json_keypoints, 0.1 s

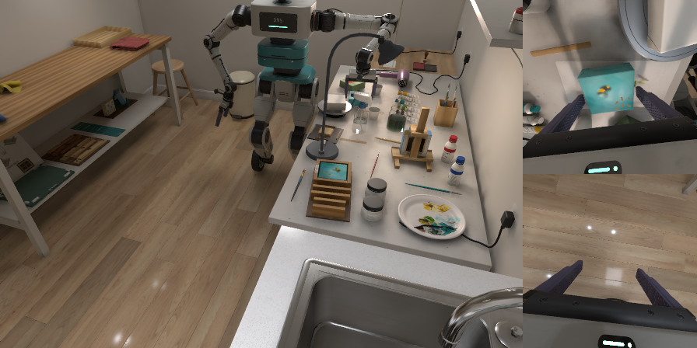R 48 -427 430, 0 -34 -94, -100 0 0, 128. L 198 462 778, -31 -2 -95, 7 -100 0, 123. Base. Camera 2095 562 1651, -76 -26 -60, -31 95 -2
{"right": {"points": [48.1, -386.1, 543.1, 122.3, -426.7, 430.2, -25.7, -427.3, 430.2]}, "left": {"points": [234.8, 465.0, 891.8, 203.4, 391.0, 777.7, 192.7, 533.1, 777.5]}, "base": [0.0, 0.0, 0.000]}

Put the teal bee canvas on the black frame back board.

{"left": {"points": [234.7, 465.0, 892.1, 201.9, 410.8, 778.0, 194.2, 513.0, 777.8]}, "base": [0.2, 0.0, 0.000]}
